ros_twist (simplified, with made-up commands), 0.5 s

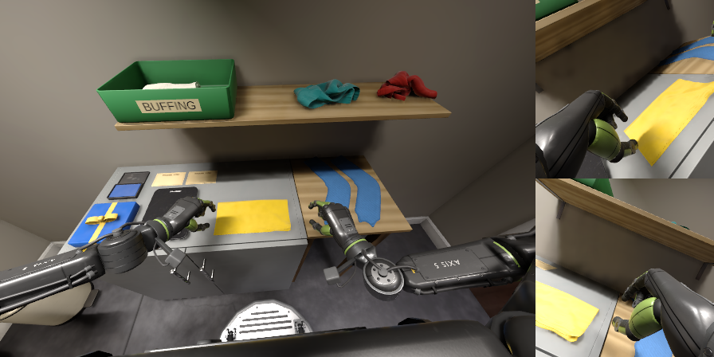R 364 -162 911, 60 33 -73, 77 0 64, 17, tips 15 24 124, 15 69 125, 6 43 74, -10 40 66, -22 39 59. L 388 150 897, 30 -31 -90, -84 37 -41, 20, tips 15 -22 125, 15 -72 125, 7 -44 74, -10 -41 66, -21 -39 60. Base. Camera 99 -6 1380, 67 -5 -74, -8 -100 0

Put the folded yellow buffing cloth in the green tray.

right_twist: {linear: {x: 0.001, y: 0.000, z: 0.000}, angular: {x: 0.00, y: 0.00, z: 0.00}}
right_gripper: {position: 0.017}
right_thumb: {thumb_x: 0.000, thumb_y: 0.000, thumb_z: 0.000}
right_index: {index_x: 0.000, index_y: 0.000, index_z: 0.000}
right_middle: {middle_x: 0.000, middle_y: 0.000, middle_z: 0.000}
right_ring: {ring_x: 0.000, ring_y: 0.000, ring_z: 0.000}
right_little: {little_x: 0.000, little_y: 0.000, little_z: 0.000}
left_twist: {linear: {x: 0.035, y: -0.058, z: -0.013}, angular: {x: 0.18, y: 0.16, z: -0.44}}
left_gripper: {position: 0.023}
left_thumb: {thumb_x: 0.000, thumb_y: 0.003, thumb_z: 0.000}
left_index: {index_x: 0.000, index_y: -0.004, index_z: 0.000}
left_middle: {middle_x: 0.000, middle_y: 0.000, middle_z: 0.000}
left_ring: {ring_x: 0.000, ring_y: 0.000, ring_z: 0.000}
left_little: {little_x: 0.000, little_y: 0.000, little_z: 0.000}
cmd_vel: {linear: {x: 0.000, y: 0.000}, angular: {z: 0.000}}
